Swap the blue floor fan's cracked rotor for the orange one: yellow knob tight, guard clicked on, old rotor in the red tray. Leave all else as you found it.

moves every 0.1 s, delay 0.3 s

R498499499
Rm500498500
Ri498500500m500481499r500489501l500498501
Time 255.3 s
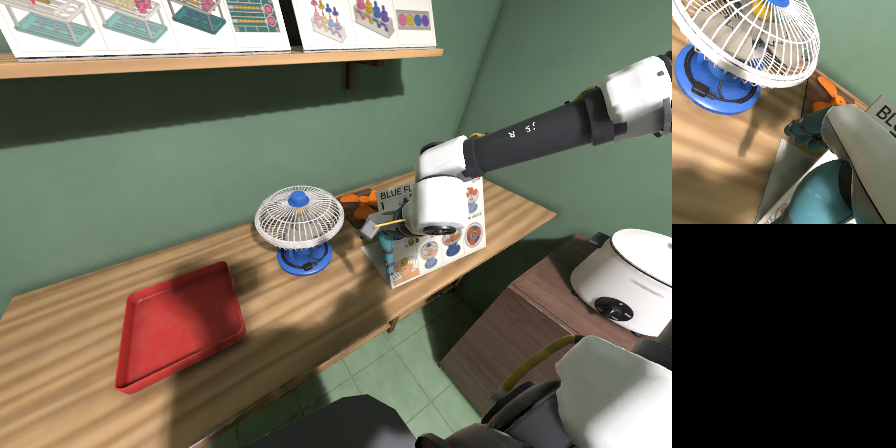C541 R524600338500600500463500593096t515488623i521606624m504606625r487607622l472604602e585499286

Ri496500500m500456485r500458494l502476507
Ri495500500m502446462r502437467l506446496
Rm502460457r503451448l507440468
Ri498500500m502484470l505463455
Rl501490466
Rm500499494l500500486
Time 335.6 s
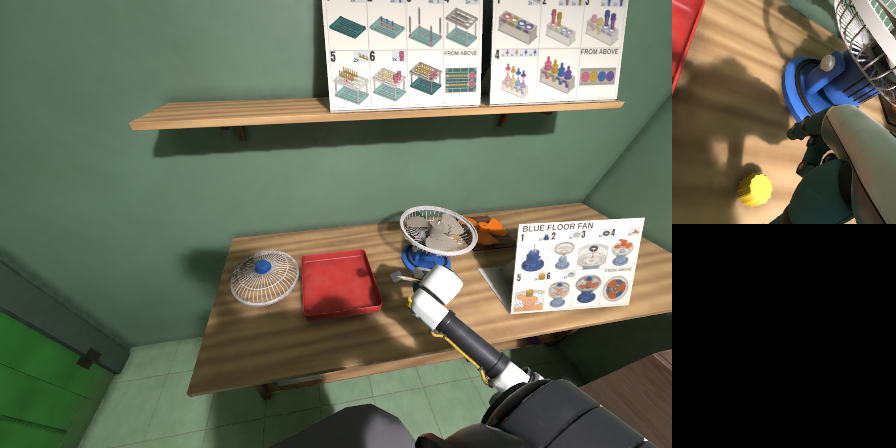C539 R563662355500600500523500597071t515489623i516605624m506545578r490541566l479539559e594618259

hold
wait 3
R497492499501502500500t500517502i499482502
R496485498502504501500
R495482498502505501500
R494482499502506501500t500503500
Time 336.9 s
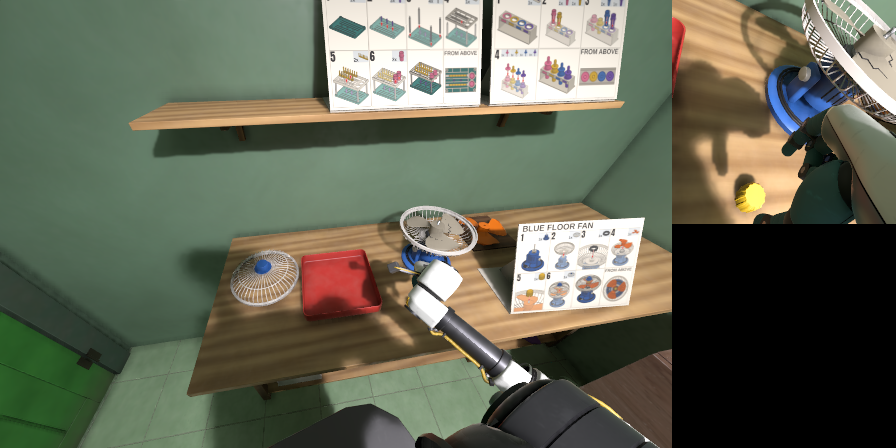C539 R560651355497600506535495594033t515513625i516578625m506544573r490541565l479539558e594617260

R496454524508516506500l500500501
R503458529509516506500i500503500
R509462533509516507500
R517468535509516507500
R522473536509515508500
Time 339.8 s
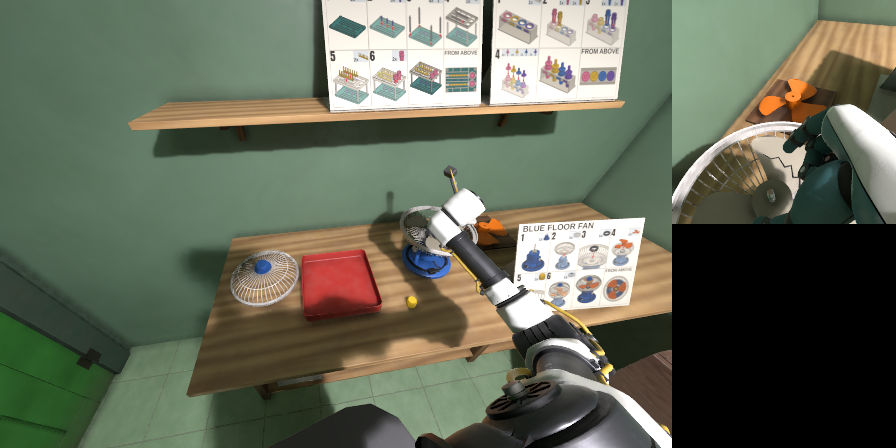C539 R591614400482576562596500528044t515506625i515587626m506544575r490540566l479539559e593605288

R497516504
R497524506
R497528507
R497525506t500503500i500496500
R498522503
R499515501i500496500
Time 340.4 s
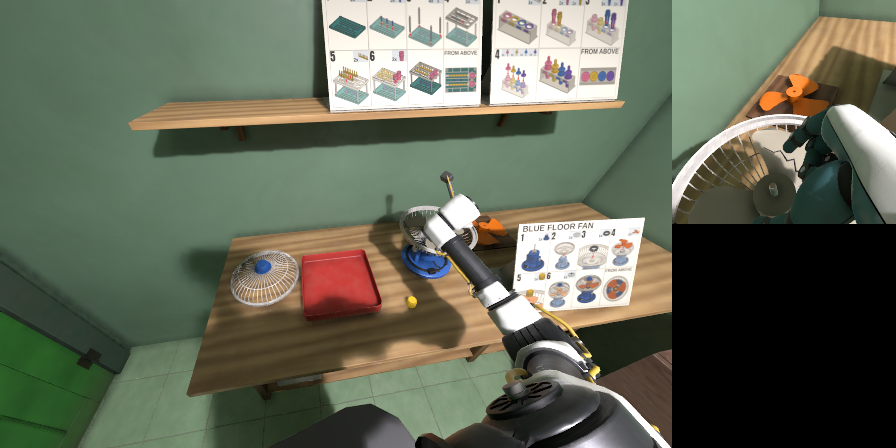C539 R590620401482576562596500528044t515506625i515587626m506544575r490540566l479539559e589609288

R499507499t500502500i500497500
Rt500502500
Rt500502500
Rt500509500i500495500
Rt500510500
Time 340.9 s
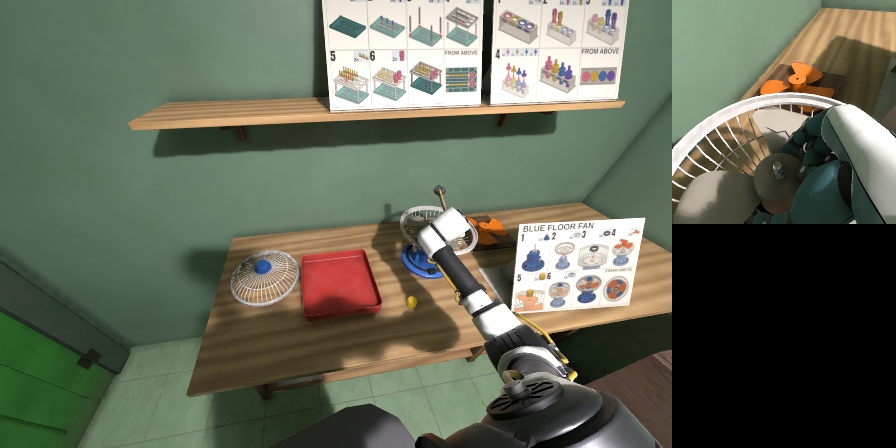C539 R590630403482576562596500528039t515509625i515582626m506544575r490540566l479539559e584614288

Rt500509500i500495500
Rt500503500i500500499
Rt500506499i501491499m500500499
Rt502524494i503474494m500500497r500500498l500500498
Rt503538486i505460486r500500497
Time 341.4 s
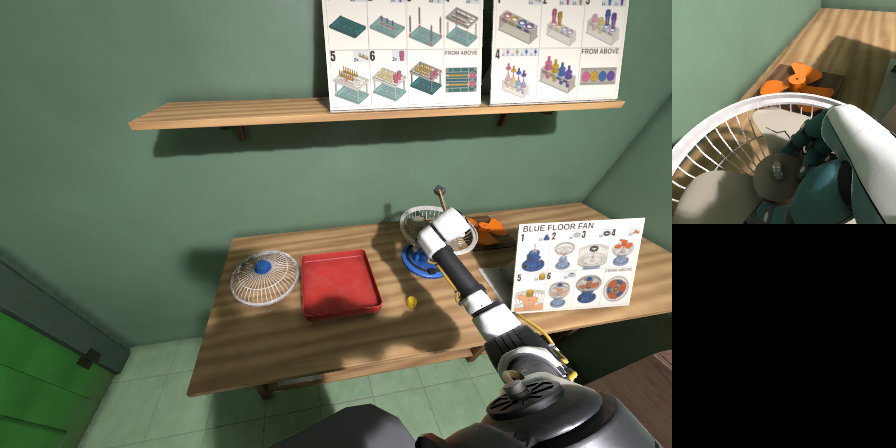C539 R590630403482576562596500528028t515518625i515578626m506544575r490540566l479539559e584614288

Rt503539485i505460485m500500497l501500497
Rt503537487i503462487m500500497r500500497
Rt504534489i500465488m500500497r500500497l501501498
Rt504531490i500467489m500500497r500500497l500501498
Rt504526493i502472493m500500497r500500497l500500498
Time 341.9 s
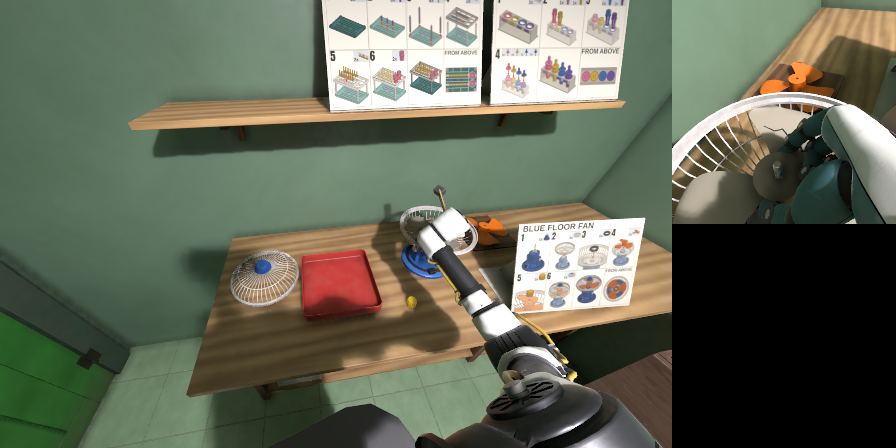C539 R590631403482576562596500528023t515521624i520575626m506544571r490540563l479539557e584614288

Rt502519495i504479496m500500497l500500498
Rt501514497i503484498m500500497r500501497l500501498
Rt500510498i502488498m500500497l500501498
Rt499509498i501488498m500501498l500501498
Rt500513497i502485497m500501498r499501499
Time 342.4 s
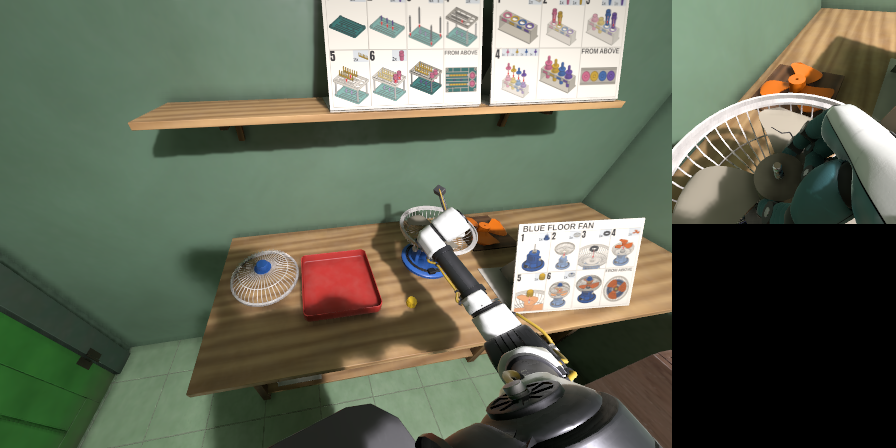C539 R590630403482576562596500528024t517520625i514576625m506544566r491540559l479540554e584614288

R499498498t501518496i502481496
Rt501523494i502476494r499502499
Rt502526493i503473493
R499496498
R499487498i503474493
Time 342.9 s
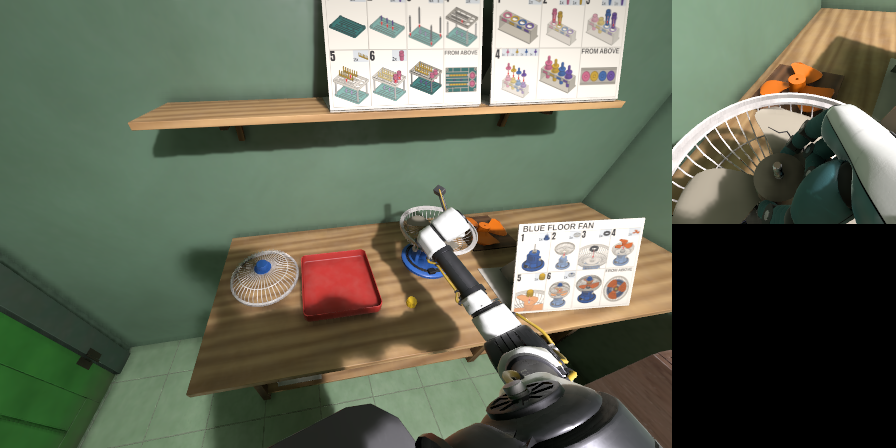C539 R590630403482576562596500528026t516520624i515576625m506545563r490542556l478541551e584614288

R499477498t501524494
R499471498t501523494i502475494
R499471498t501522495i503477495
R498472498t501520495i504479495
R498474498t500518496i503480496
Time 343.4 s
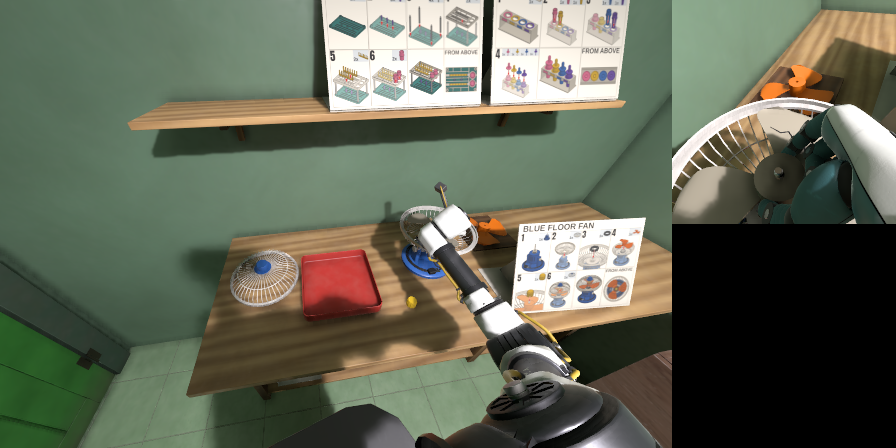C540 R590627403482576562596500528025t516520624i514575625m506545562r490543556l478542551e585612288

R499484499t500517496i502481496
R500493499t501519496i502480496
hold
R499498499
R497497499500499500500
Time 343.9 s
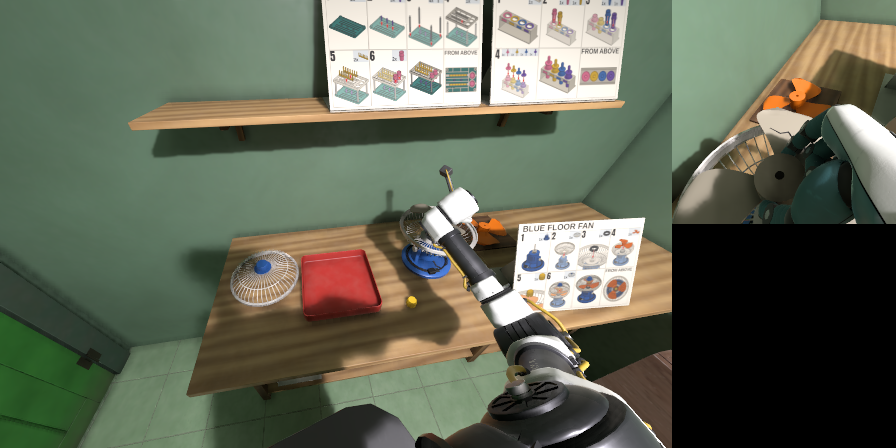C539 R590615403482576562596500528025t515520624i514575625m506545562r490543556l478542551e587608291

R487492497500496500500
R475486495500492500500
R461484493500488500500
R451485492500485500500
R446487490500483500500
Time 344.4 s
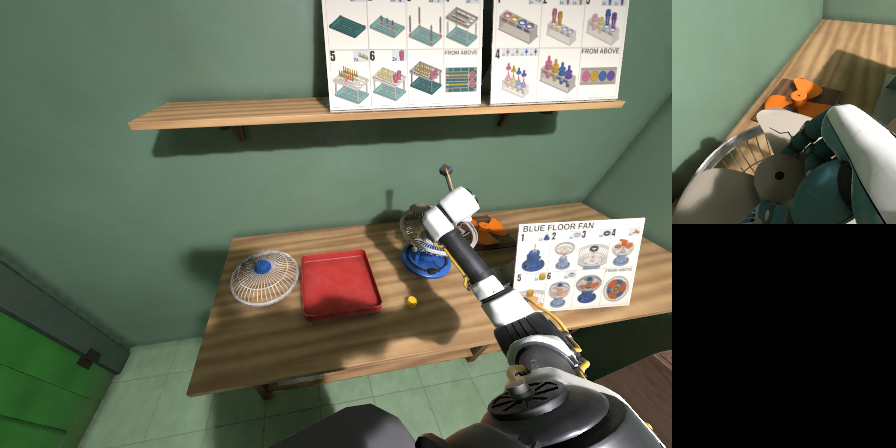C539 R588614403481576561595500530026t515520624i515575625m506545562r490543556l478542551e587608291

R444490489500483500500
R445495489500484500500
R446499488500484500500
R446503487500483500500
R447508485500483500500
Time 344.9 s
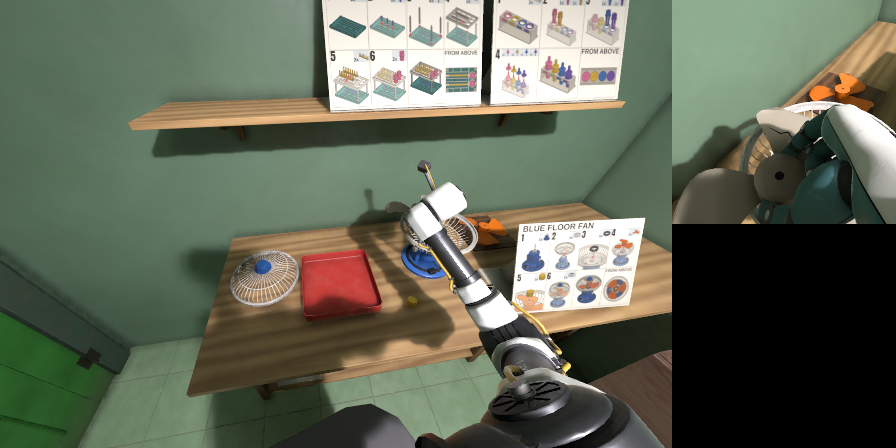C539 R564608398466576555585500553026t515519624i515575625m506545562r490543556l478542551e581613292

R449515484500484500500
R451520483500484500500
R455526482500484500500
R458531482500484501500
R463537482500485501500
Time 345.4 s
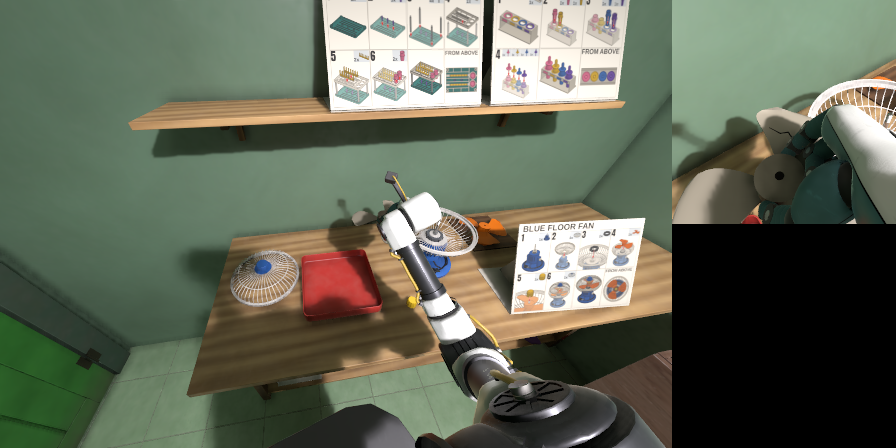C539 R536612391452577542566500575026t515519624i515575625m506545562r490543556l478542551e563624290

R467540482500485500500
R470543482500484500500
R472543484500484500500
R476542486500486500500
R481536488500489500500
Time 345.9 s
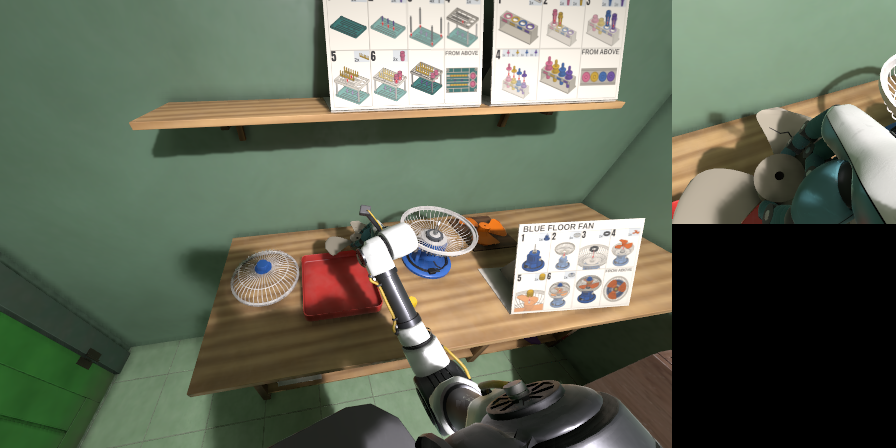C539 R515630382442577527542500591026t515519624i515575625m506545562r490543556l478542551e551633278

R487526491500492501500
R492516495500495501500
R494512497500496500500
R495512497500496500500
R497507498
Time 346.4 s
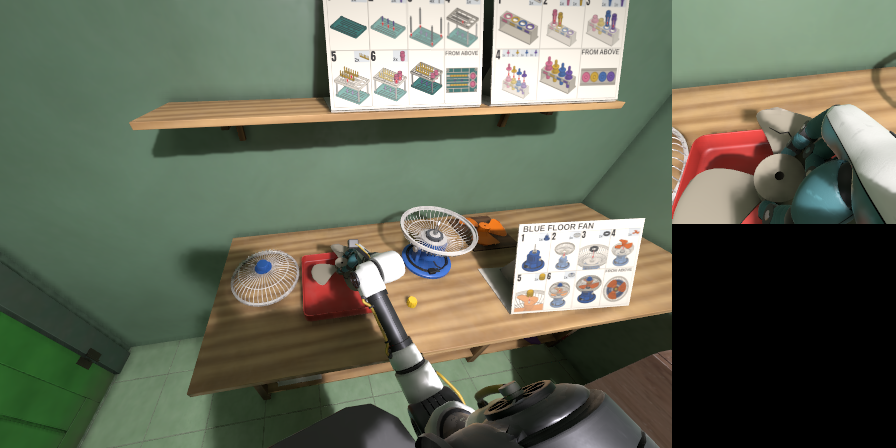C539 R504650375437577513521500598026t515519624i515575625m506545562r490543556l478542551e547637269

hold
hold
hold
hold
hold
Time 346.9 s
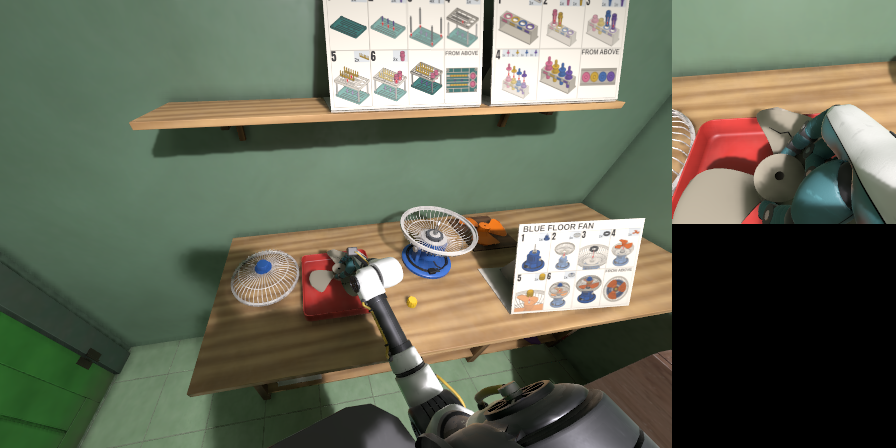C539 R502655374436576510516500599026t515519624i515575625m506545562r490543556l478542551e547637268

R500498500
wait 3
R498511499
R496522499
R497527499
R499523500
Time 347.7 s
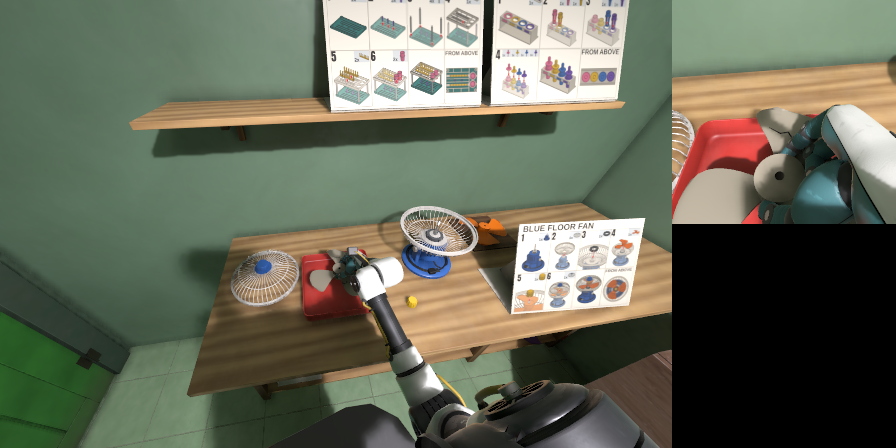C539 R502655374436576510516500599026t515519624i515575625m506545562r490543556l478542551e547637268

R500518499
R499513499
R499506499
hold
hold
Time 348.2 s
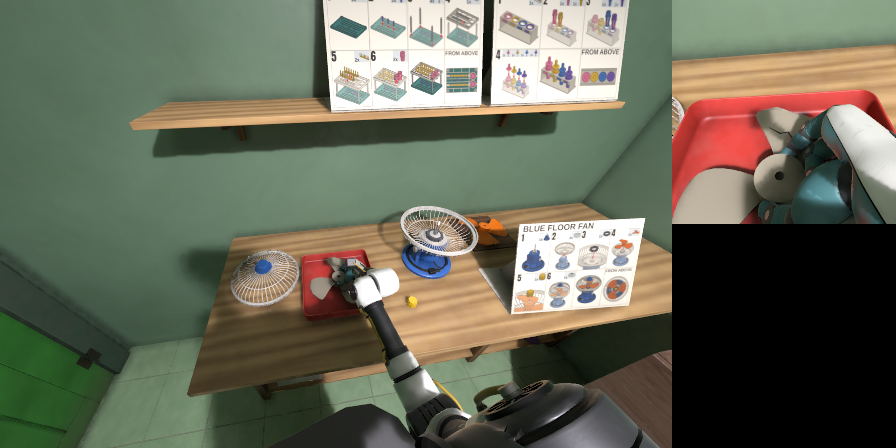C539 R502667374436576510516500599026t515519624i515575625m506545562r490543556l478542551e546638266

hold
Rt500510499i501490499
Rt500501500i500500501
Rt500498500i500502500
Rt500496500i500504500
Rt500492499i500507499m500499503r500499502l500499501
Rt500493500i500507500m500499507r501497503l501497503
Rt500496500m500498507r500499505l501498505
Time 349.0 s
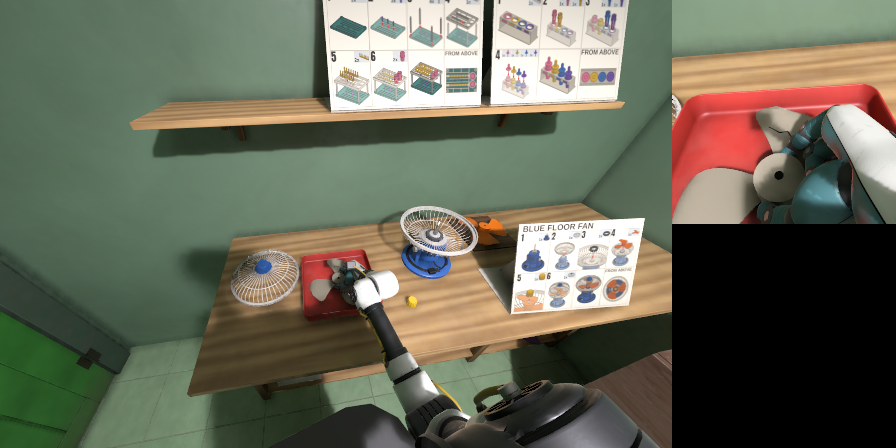C539 R502669374436576510516500599028t516518625i515577626m506545562r490543556l478542551e545638266

Ri500503499m500500506r500499503
Rt500501500i500501499m500500505r500500502l500500502
Ri500499500r500500502l500501503
Ri500497501r500500502
Rm500500501r500500502
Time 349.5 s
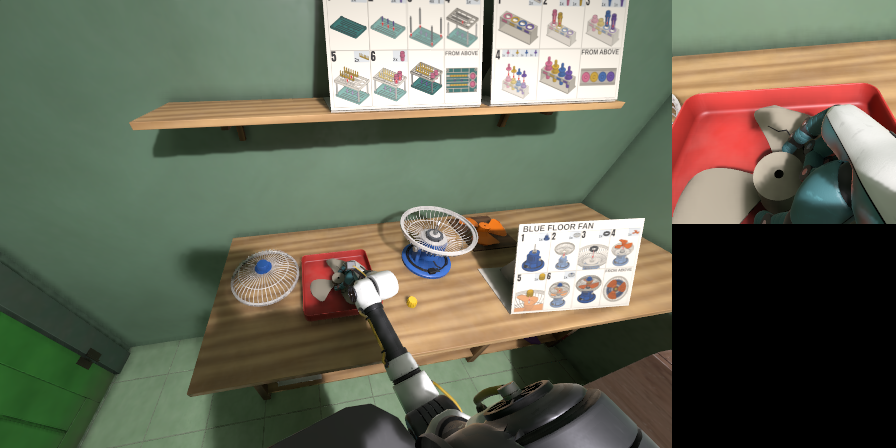C539 R502669374436576510516500599038t515510624i515585625m506543570r490541561l479539555e545638266

Rr500500502l500500501
R499493499t500495500i500505500r500500502
R500483499r500500502l500499501
R504473499
R510466499500499500500i500501500
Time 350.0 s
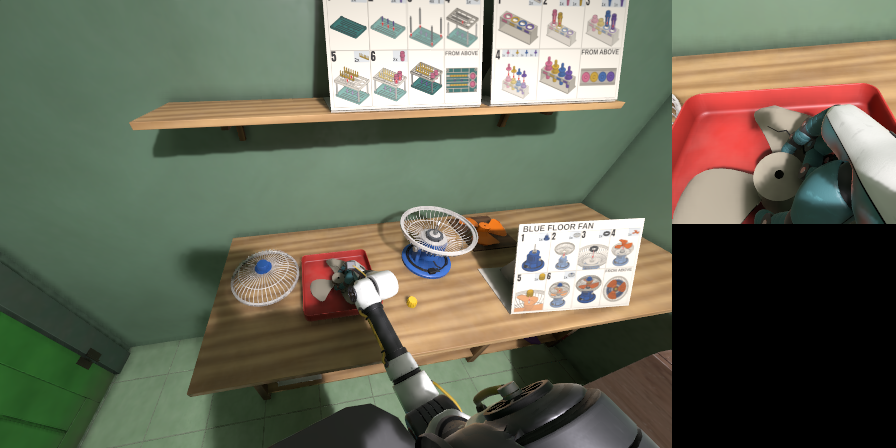C539 R502669374436576510516500599037t515511624i515582626m506543574r490541564l478540558e545638266

R516462501500496500500l501500500
R522458506500491501500
R528458509500488501500
R532459511499488501500
R534460510499488501500
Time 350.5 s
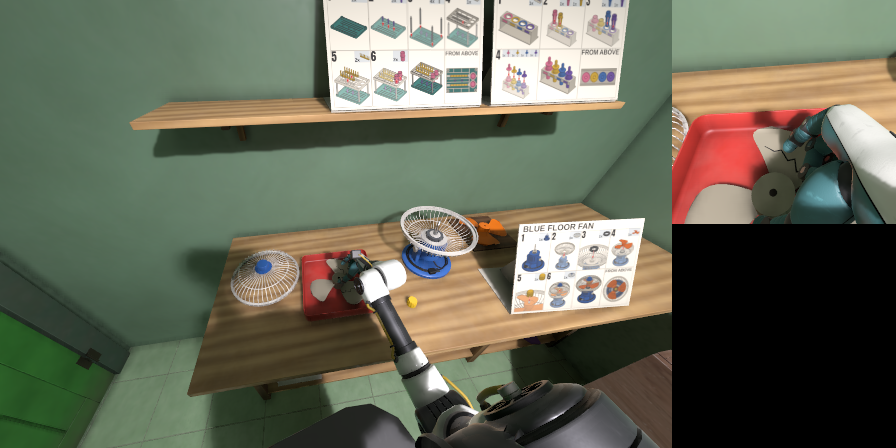C539 R506656374436576509514500599044t515506624i515588626m506543574r490541566l478539559e552636269

R536461509499489500500
R537463508499490500500
R539465507499491500500
R541467505499492499500
R542468504499493499500
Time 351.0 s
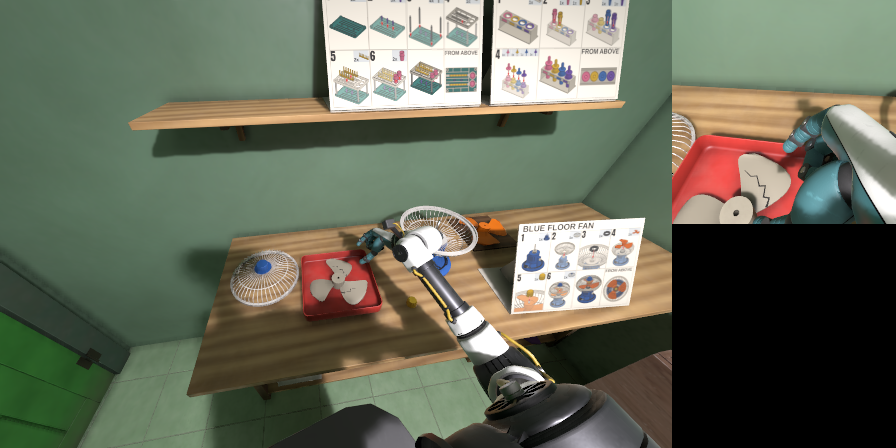C539 R522636379435576495494501600044t515506624i515588626m506543574r490541566l479539559e581619282

R542470502499494499500
R542473501499496499500
R537476500499497499500
R529481499499497499500
R518488498
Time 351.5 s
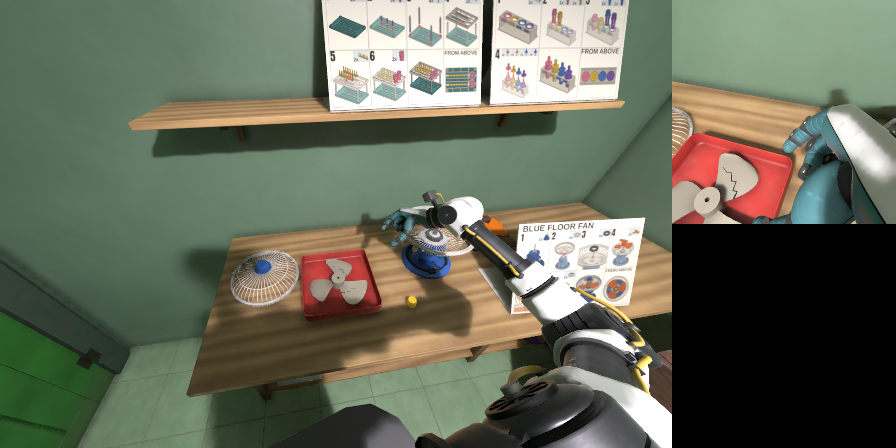C539 R543620382437576485480503598044t515506624i515588626m506543574r490541566l479539559e602592288

R508494499
R501498499
hold
hold
hold
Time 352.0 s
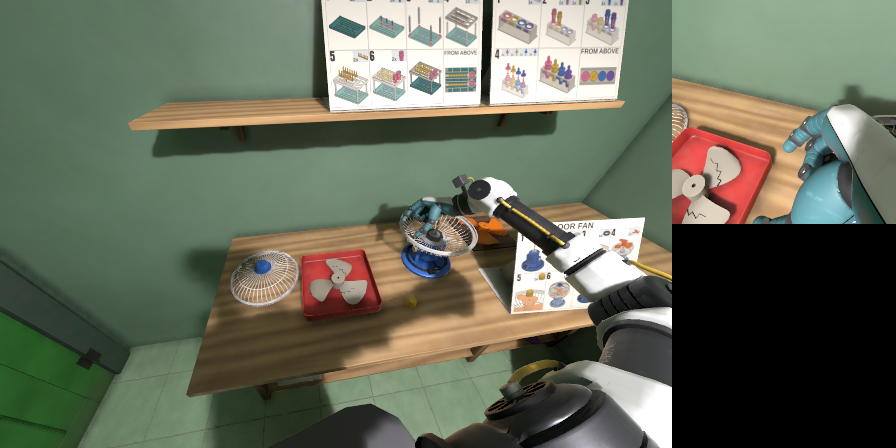C539 R557612382439577482476504597044t515506624i515588626m506543574r490541566l479539559e609577287

hold
R499499498
R499500498
hold
hold
hold
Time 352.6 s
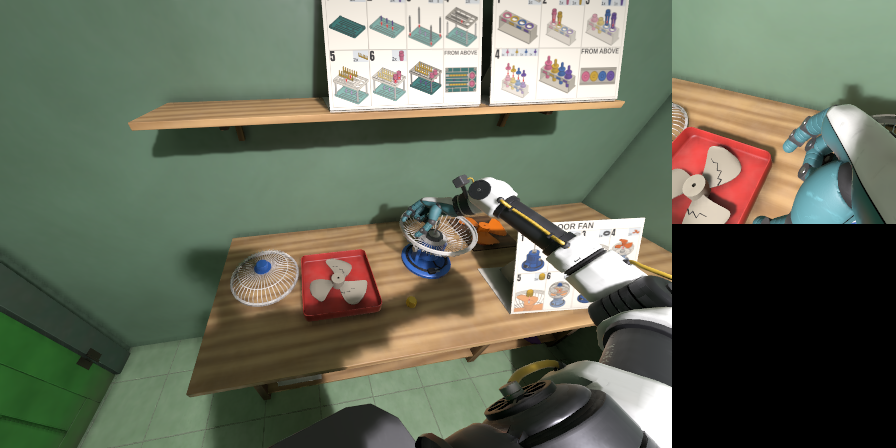C539 R557612381439577482476505597044t515506624i515588626m506543574r490541566l479539559e609577287

hold
B499498502
B498495503
B497491505
B495488507
B494486509
B493484510
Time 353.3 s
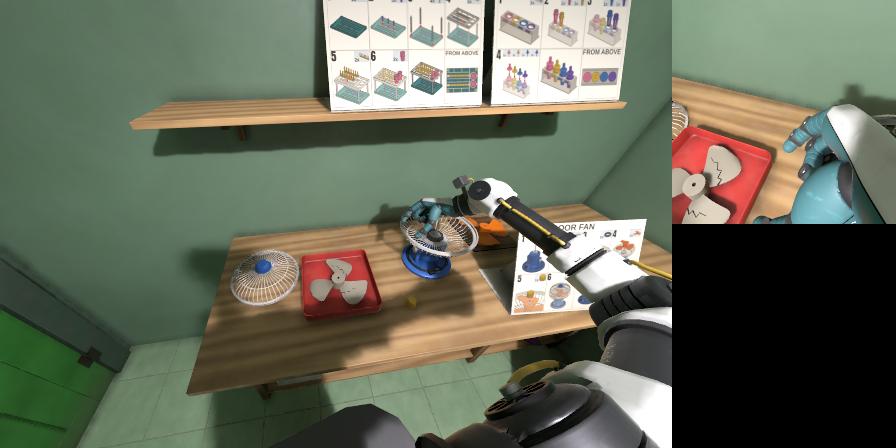C539 R557612381439577482476505597044t515506624i515588626m506543574r490541566l479539559e609576287

B493481512
B491478514
B490476515
B490474516
R499498499 B489471518
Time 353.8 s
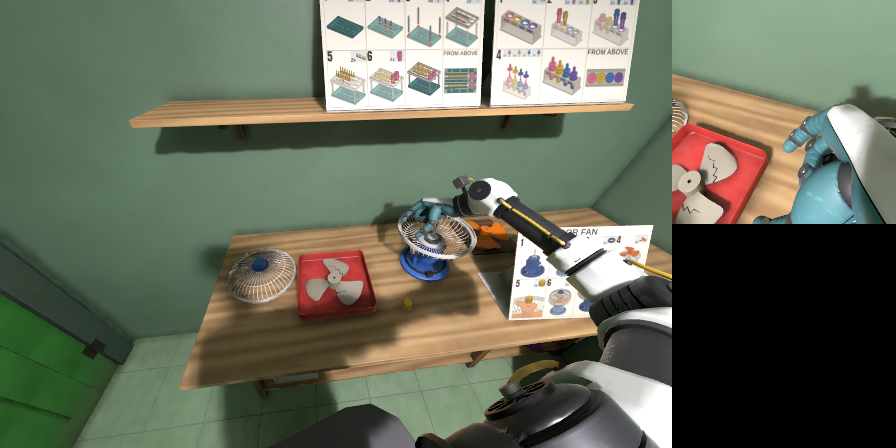C539 R557612381439577482476505597044t515506624i515588626m506543574r490541566l479539559e608577287

B488469519
B487467520
B487465522
B486463523
B486463523
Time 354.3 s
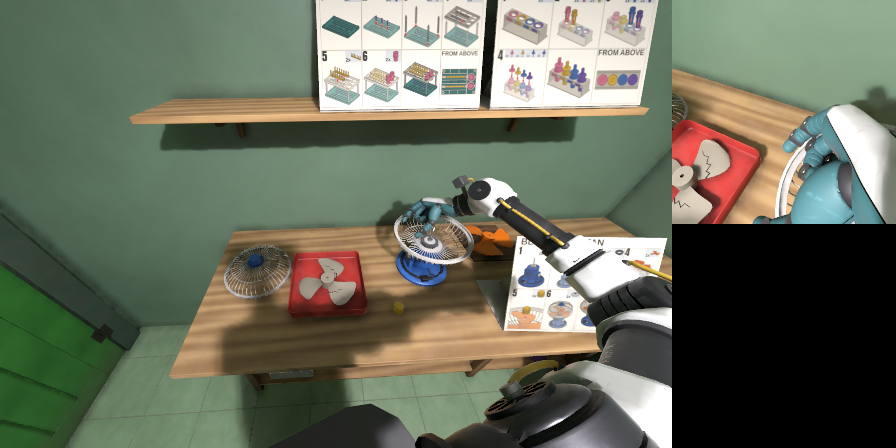C539 R557612382439577482476505597044t515506624i515588626m506543574r490541566l479539559e607577287

B485462524
B484460525
B484459525
B484458526
B484457527
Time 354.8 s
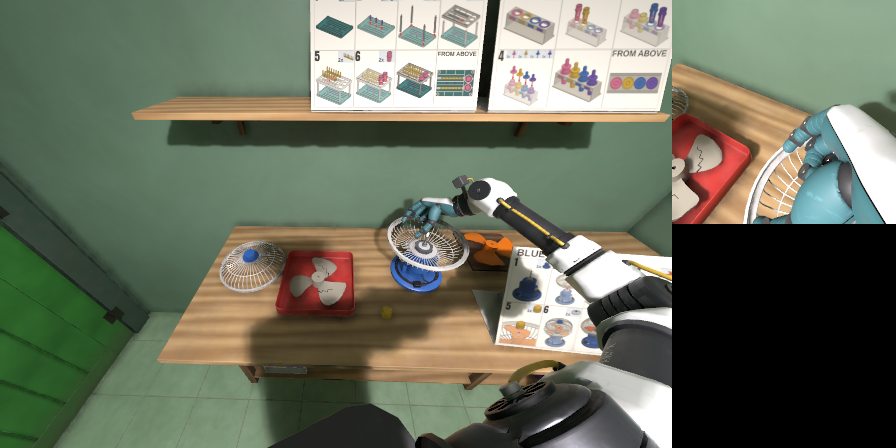C539 R557612382439577482476505597044t515506624i515588626m506543574r490541566l479539559e607577286

B484458526
B484458526
B484458526
B484458526
B484458526
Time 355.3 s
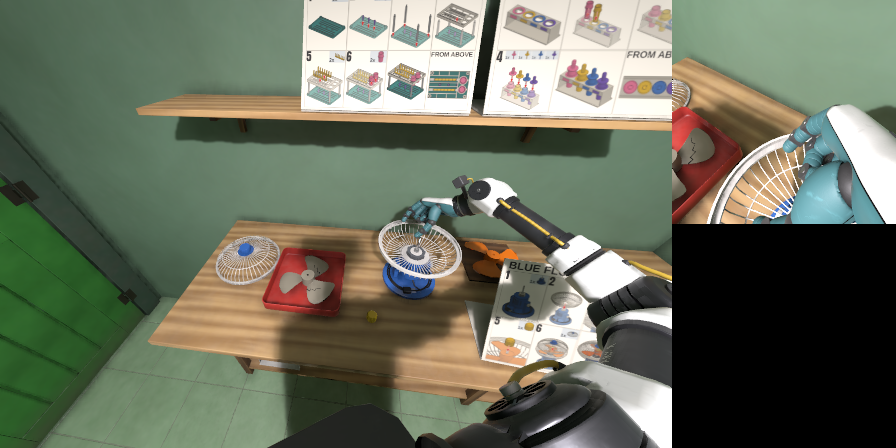C539 R557612382439577482476505597044t515506624i515588626m506543574r490541566l479539559e607577286

B484459526
B485460525
B485461524
B486463523
B486464522
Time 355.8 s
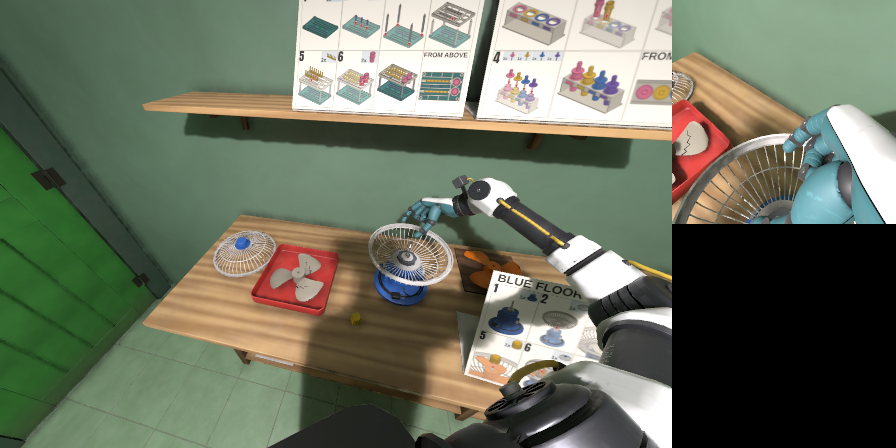C539 R557612382439577482476505597044t515506624i515588626m506543574r490541566l479539559e607577286

B487466521
B487467521
B488469520
B489471518
B490473516
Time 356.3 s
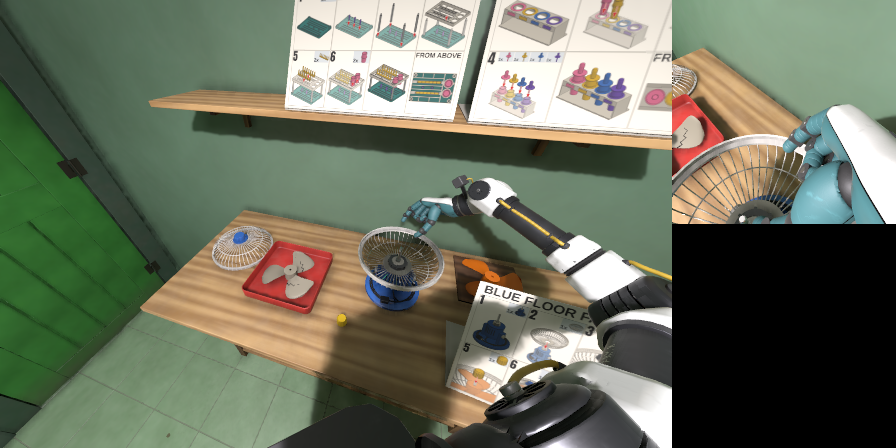C539 R556612381439577482476505597044t515506624i515588626m506543574r490541566l479539559e607577287

B490476515
B491478514
B492481512
B493483510
B495486509
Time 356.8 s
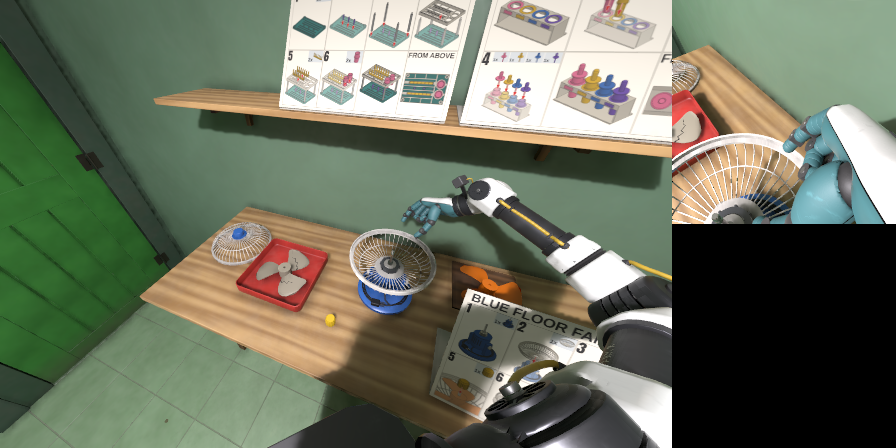C539 R556612381439577481476505597044t515506624i515588626m506543574r490541566l479539559e607577287

B496489507
B497492506
B497494504
hold
hold
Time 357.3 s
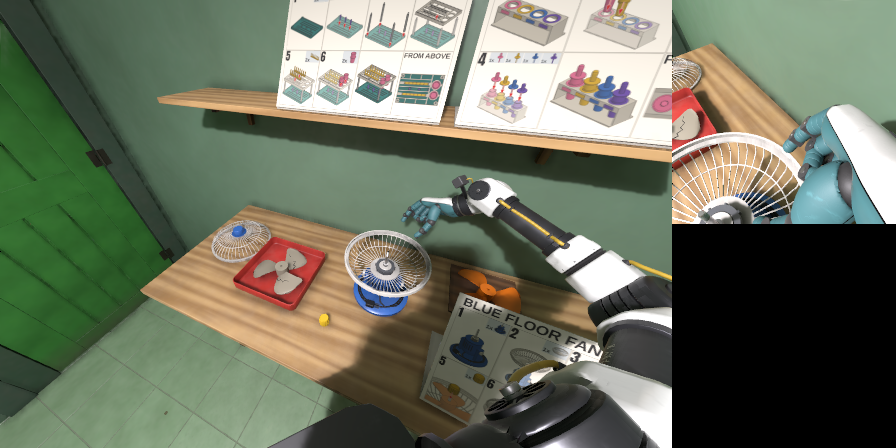C539 R556612381439577482476505597044t515506624i515588626m506543574r490541566l479539559e608577287

hold
hold
hold
hold
R511503500
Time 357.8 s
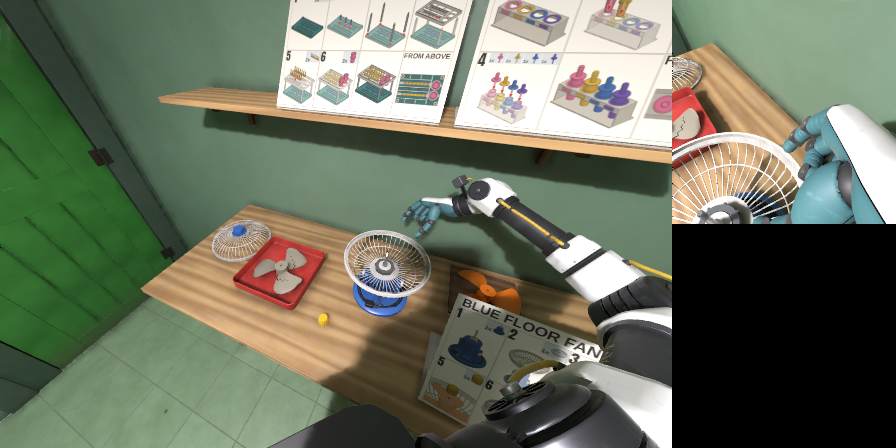C539 R557612381439577482476505597044t515506624i515588626m506543574r490541566l479539559e609577287

R522507501500501499500
R523507501
R516505500500501499500
R515506499499501499500
R519508499499502498500
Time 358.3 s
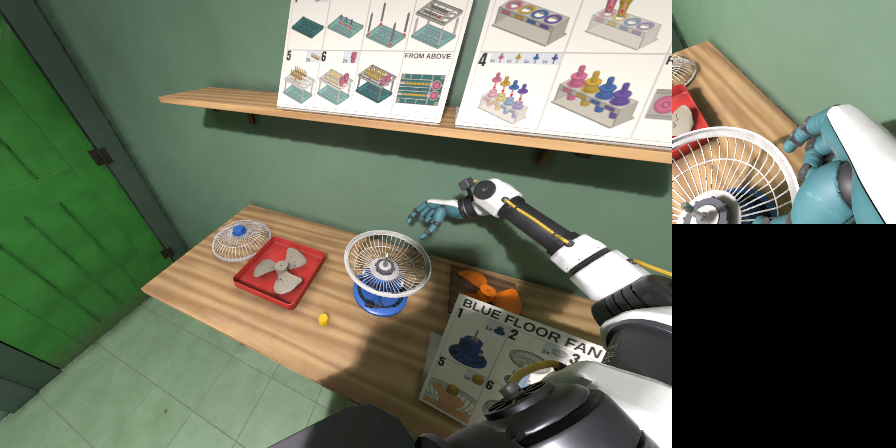C539 R563615382439577482477505597044t515506624i515588626m506543574r490541566l479539559e609576287

R529514498500502498500
R539521496501503498500
R544528493501503498500
R544531491501504498500
R541533488501504498500
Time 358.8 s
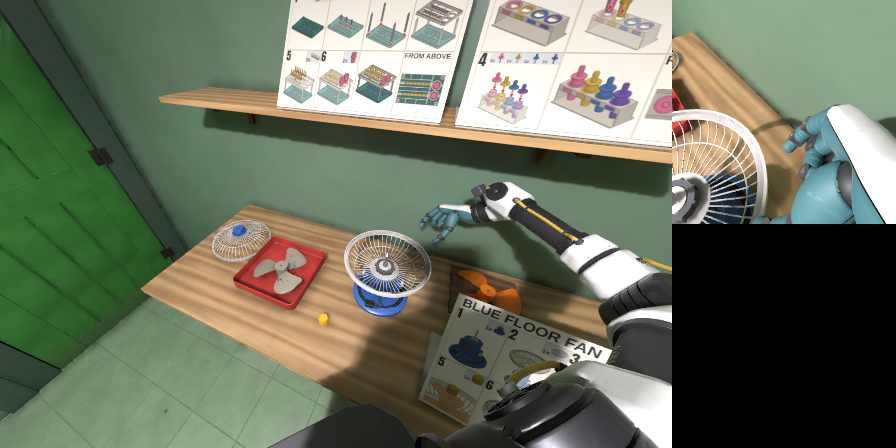C539 R575621382441579483480506598044t515506624i515588626m506543574r490541566l479539559e610574286

R540534485501505497500
R538533482501505497500
R537532480502505497500
R530526482502504497500
R522519485501503497500
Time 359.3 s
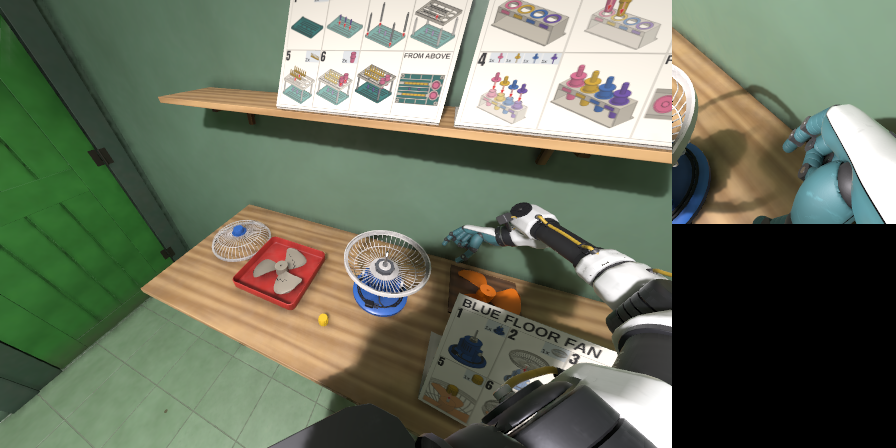C539 R597638377442581489488505599044t515506624i515588626m506543574r490541566l479539559e611575284

R513511489501502498500
R509506492501502498500
R513509489501502498500
R520513484501503497500
R525517479501505497500
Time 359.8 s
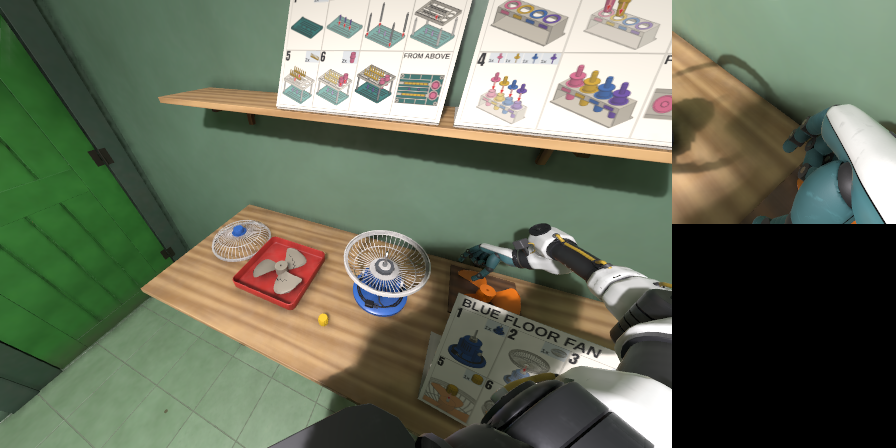C539 R610650371445583495494502600044t515506624i515588626m506543574r490541566l479539559e611577282

R527516478501505496500
R524513480501504496500
R518509483500503496500
R509504489500502497500
hold
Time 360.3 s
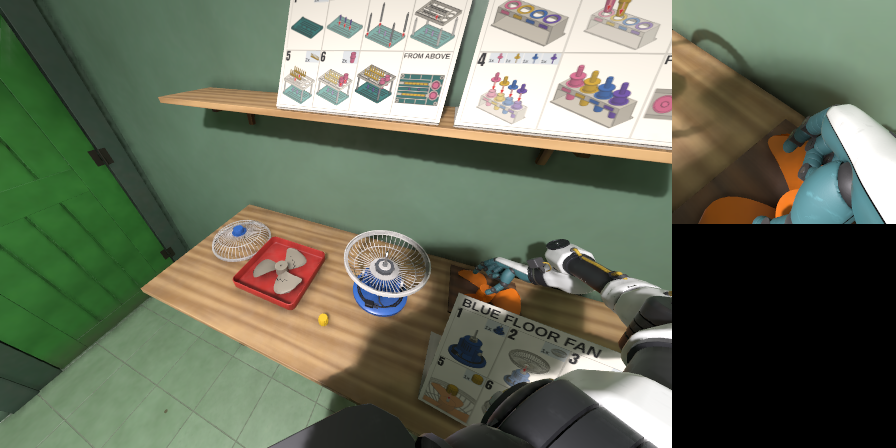C539 R623659363449586500501500600044t515506624i515588626m506543574r490541566l479539559e612578280

hold
R497497499500500500500
R498498499500501500500
R499503499500506500500
R500509500500511501500t500505500i500497500
